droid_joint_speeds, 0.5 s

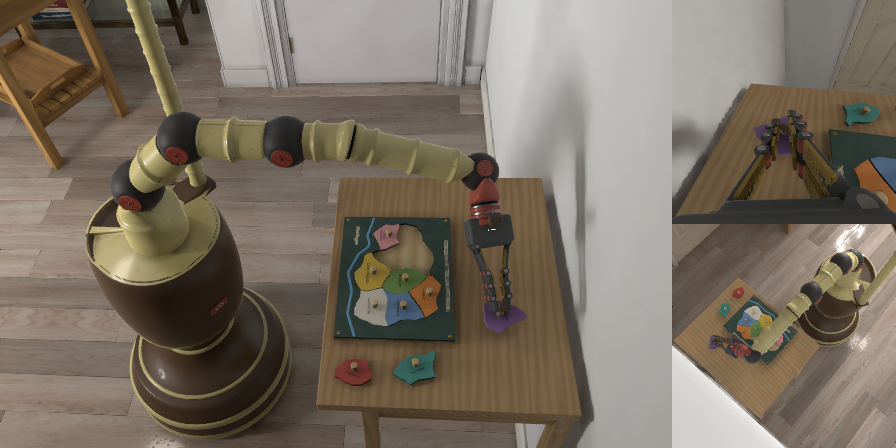R joints -33 44 35 26 121 -70 96, 867 282 84, 60 -57 -56, -68 -73 1, 13. Torso joints 43. Camera 1145 -432 1239, -46 45 -77, 76 65 -8

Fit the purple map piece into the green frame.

[0.05, -0.77, 0.56, 0.54, -0.26, 0.76, -0.02, 1.00, 0.000]
